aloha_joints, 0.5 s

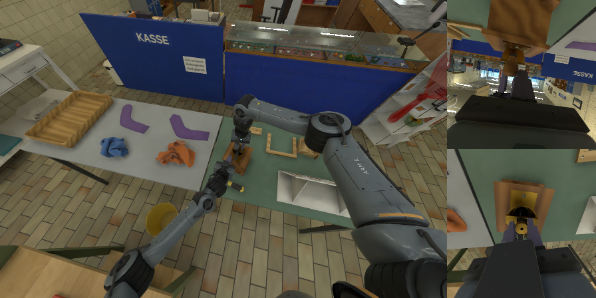R joints 80 32 -97 60 -75 -1 151, 590 -294 181, 0 0 -100, -54 -84 0, 26. L joints 38 4 -78 75 7 -29 44, 543 -213 183, 65 -63 -42, 69 72 0, 0. Torso joints 578. Base. Camera 222 -29 877, 48 -22 -85, -42 -91 0
[0.665, 0.072, -1.364, 1.312, 0.123, -0.500, 0.768, 0.00, 1.393, 0.563, -1.701, 1.055, -1.303, -0.018, 2.638, 0.27, 0.578, 0.000, 0.000, 0.000]

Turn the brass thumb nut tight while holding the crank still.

[0.665, 0.072, -1.364, 1.312, 0.122, -0.500, 0.768, 0.00, 1.393, 0.559, -1.706, 1.053, -1.299, -0.016, 2.604, 0.38, 0.578, 0.000, 0.000, 0.000]
